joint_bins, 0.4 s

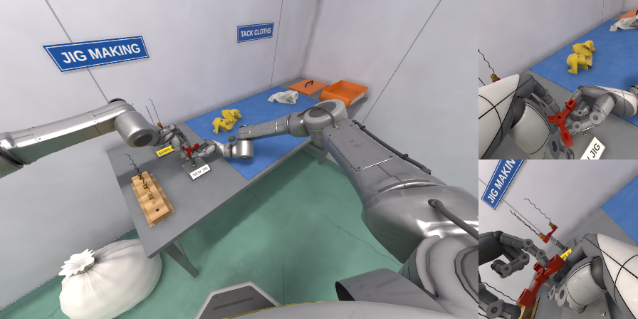R joints 79 34 -104 66 -130 -34 -53, 674 85 72, -31 94 -15, 95 31 -5, 1, tips 17 38 134, 17 61 136, 7 49 68, -11 47 60. L joints 70 58 -66 100 -117 53 -108, 657 94 112, -2 -39 -92, -100 1 1, 43, tips 12 -9 134, 17 -87 136, 7 -48 68, -11 -47 61. Torso joints 652. Base. Camera 137 -15 553, 69 -14 -71, -20 -98 0

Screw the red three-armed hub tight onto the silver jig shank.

128 128 128 128 128 128 128 0 128 128 128 128 127 127 128 128 128 128 128 128 128 128 128 128 128 128 128 122 128 128 128 128 127 128 128 129 134 128 129 132 128 128 128 128
